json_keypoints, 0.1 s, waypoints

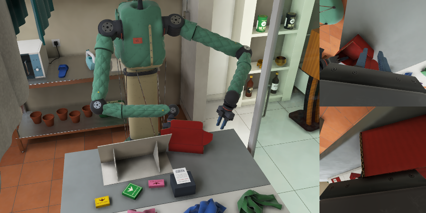R 669 74 806, 58 -22 -79, 35 94 0, 9. L 751 382 945, 3 -29 -96, 95 31 -6, 30. Base. Camera 2221 -292 2138, -82 16 -55, 20 98 -2
{"right": {"points": [599.5, 100.3, 900.4, 663.7, 60.4, 806.1, 674.1, 87.9, 806.1]}, "left": {"points": [746.8, 417.2, 1059.7, 774.6, 389.9, 943.4, 726.9, 374.0, 946.6]}, "base": [0.0, 0.0, 0.000]}

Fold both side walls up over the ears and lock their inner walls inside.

{"right": {"points": [597.8, 102.0, 891.3, 660.5, 40.9, 802.2, 685.1, 105.8, 802.1]}, "left": {"points": [747.5, 416.3, 1059.1, 776.1, 389.5, 942.9, 728.5, 373.4, 945.8]}, "base": [0.2, 0.0, -0.001]}
